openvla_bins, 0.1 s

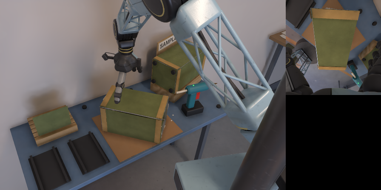R -74 -44 1168, -2 76 65, 27 -62 74, 152, tips 0 -120 156, 30 118 161, 0 119 160, -30 118 160. Base. Camera 986, 3 -76 -65

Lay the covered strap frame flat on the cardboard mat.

119 139 140 130 129 127 255 128 131 131 128 125 130 128 125 130 128 125 130 128 128 128
